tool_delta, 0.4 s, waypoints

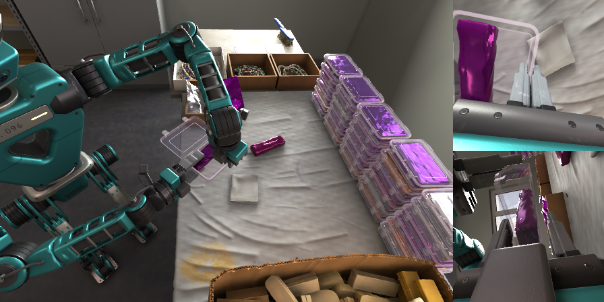R -55 564 424, 64 0 77, 0 100 0, 53. L 38 555 423, 11 97 23, 77 6 -64, 6. Camera 698, 4 77 64, 100 -5 0

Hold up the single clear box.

R500500500500500500491 L500500500500500500498
